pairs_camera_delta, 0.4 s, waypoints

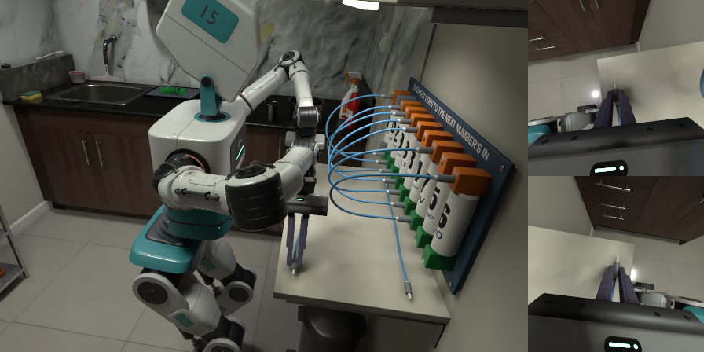R 74 203 794, -8 99 6, -99 -9 9, 13. L 143 -29 1213, 4 59 81, 99 11 -13, 13. Base. Camera 582, 4 -87 -48

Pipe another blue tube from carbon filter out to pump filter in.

R: position x=+27 y=-31 z=-18 rotation rx=+1.6 ry=-16.4 rz=-15.0 grip=-7 | L: position x=-8 y=-60 z=-65 rotation rx=-2.6 ry=+16.2 rz=+3.9 grip=-13 | base forward=+0 left=+0 turn_left=+0.0
